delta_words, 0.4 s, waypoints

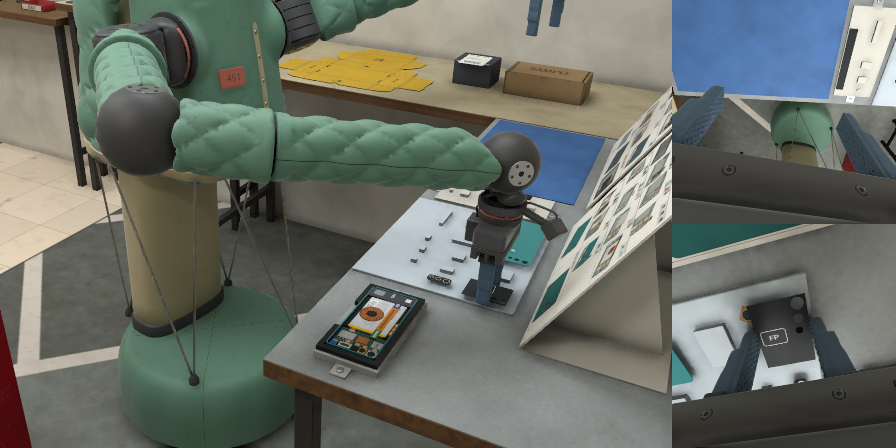R 256 577 910, 0 100 0, -45 0 -89, 50. L 434 284 1447, 0 100 0, -60 0 -80, 110. Camera 600, 2 46 89, 100 -3 0

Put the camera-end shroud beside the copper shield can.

R up 3 tipaway 0 close 2 L right 0
